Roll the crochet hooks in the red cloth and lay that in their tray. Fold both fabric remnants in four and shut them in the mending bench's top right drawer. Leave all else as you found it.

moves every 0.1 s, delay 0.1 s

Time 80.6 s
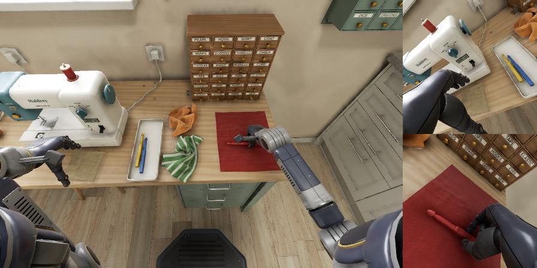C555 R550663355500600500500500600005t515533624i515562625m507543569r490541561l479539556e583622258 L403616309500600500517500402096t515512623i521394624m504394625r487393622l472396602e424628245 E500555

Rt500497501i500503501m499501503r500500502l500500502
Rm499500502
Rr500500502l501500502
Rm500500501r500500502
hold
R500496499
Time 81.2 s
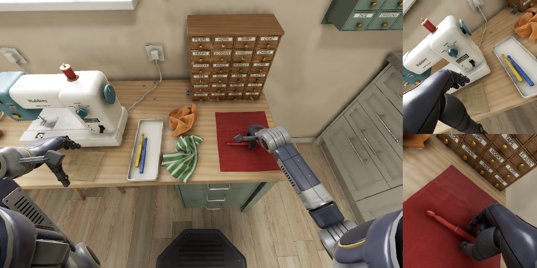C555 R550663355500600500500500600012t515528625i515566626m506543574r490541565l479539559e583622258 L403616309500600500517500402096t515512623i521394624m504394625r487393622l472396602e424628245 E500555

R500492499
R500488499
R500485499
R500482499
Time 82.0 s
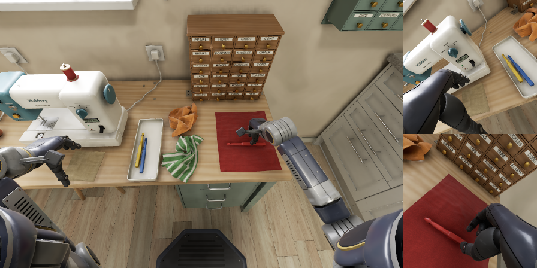C555 R549652355500600500497500600012t515528625i515566626m506543574r490541565l479539559e586620261 L403616309500600500517500402096t515512623i521394624m504394625r487393622l472396602e424628245 E500555

R487484496500486500500e513489510
R481485495500484500500
R475485494500483500500
R469485494500484500500
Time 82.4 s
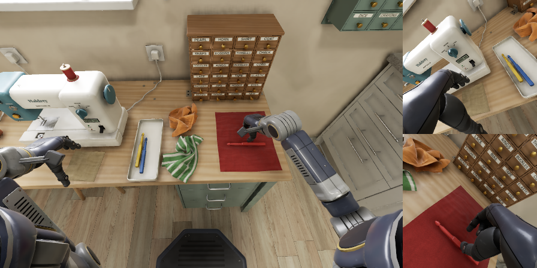C555 R542645353500600500476500597012t515528625i515566626m506543574r490541566l479539559e591616265 L403616309500600500517500402096t515512623i521394624m504394625r487393622l472396602e424628245 E500555

R466485494500484501500
R463486493500484501500
R460487492500484500500e498489526
R458488492500484500500
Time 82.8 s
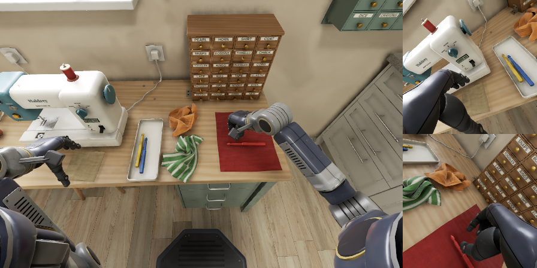C555 R527639351500600500453500588012t515528625i515566626m506543574r490541566l479539559e591613273 L403616309500600500517500402096t515512623i521394624m504394625r487393622l472396602e424628245 E500555

R458490492500484500500
R458492492500484500500
R458493492500484501500
R459495493500484501500e486489525
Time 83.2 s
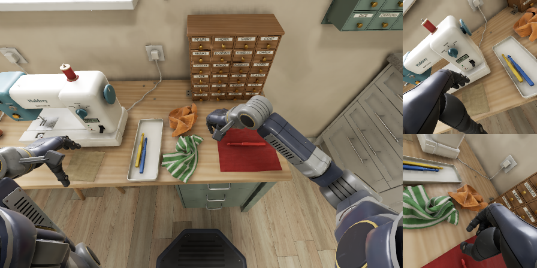C555 R508635347501600500433500574012t515528625i515566626m506543574r490541566l479539559e588608285 L403616309500600500517500402096t515512623i521394624m504394625r487393622l472396602e424628245 E500555

R460498493500485500500e484489525
R458500492500485500500e480490524
R454501492500484501500e476491523
R451503492500484501500e471491523
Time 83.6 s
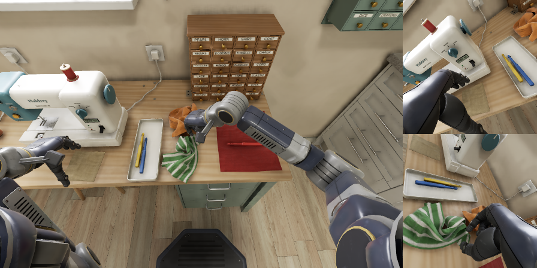C555 R490634344501600500417501556012t515528625i515566626m506543574r490541566l479539559e580604296 L403616309500600500517500402096t515512623i521394624m504394625r487393622l472396602e425628245 E500555

R449504492500484501500e467491522
R449505491501484500500e463490520
R450506491501484500500e461490517
R452506492500484501500e461490513
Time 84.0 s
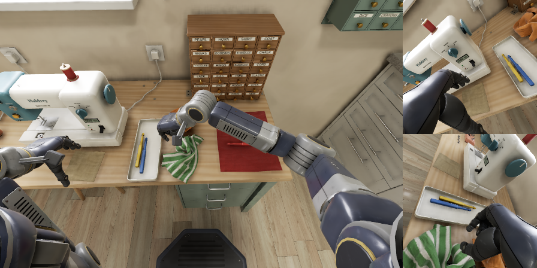C555 R467637341501600500406501534012t515528625i515566626m506543574r490541566l479539559e566599306 L403616309500600500517500402096t515512623i521394624m504394625r487393622l472396602e425628245 E500555

R456507493500484501500e462491510
R463509495500485501500e465492506
R470509496500486501500i500499500
R477511496501489501500
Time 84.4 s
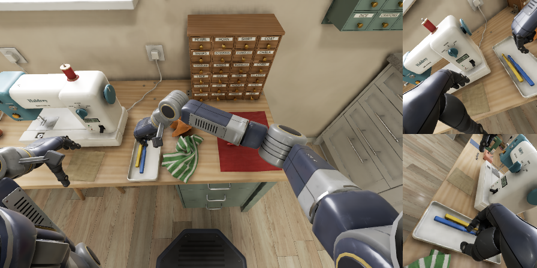C555 R449640339501600499401501511012t515528625i515566626m506543574r490541566l479539559e549595310 L403616309500600500517500402096t515512623i521394624m504394625r487393622l472396602e425628245 E500555

R483513497501493501500t500501500i500498500
R487517498500496500500
R489520499500498500500
R491521499
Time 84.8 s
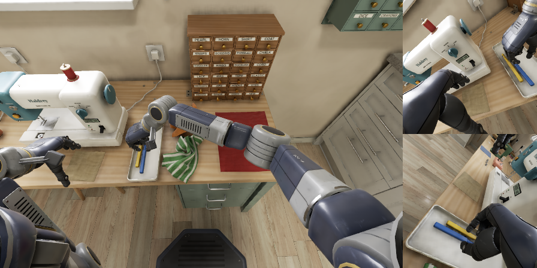C555 R441647338501600500400501501010t515529625i516565626m506543574r490541566l479539559e539594310 L403617309500600500517500402096t515512623i521394624m504394625r487393622l472396602e425628245 E500555

R495519498500499501500
R498515498
R500511499501499500500
hold
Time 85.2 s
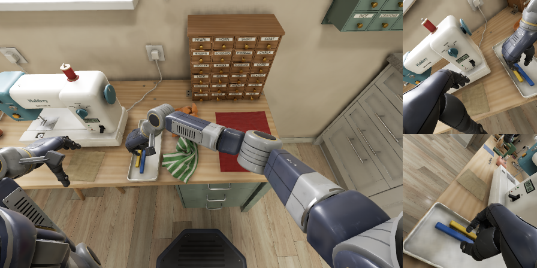C555 R439655338500600499400500500010t515529625i516564626m506543574r490541566l479539559e534597307 L403617309500600500517500402096t515512623i521394624m504394625r487393622l472396602e425628245 E500555

hold
R501499499
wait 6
R502500499
R503502498
R503504498
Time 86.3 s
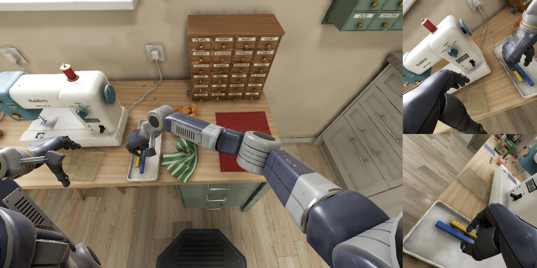C555 R439656338500600500400500499010t515529625i516564626m506543574r490541566l479539559e534597307 L403617309500600500517500402096t515512623i521394624m504394625r487393622l472396602e425628245 E500555

R503505499
R503505499
R502505499
R501505499
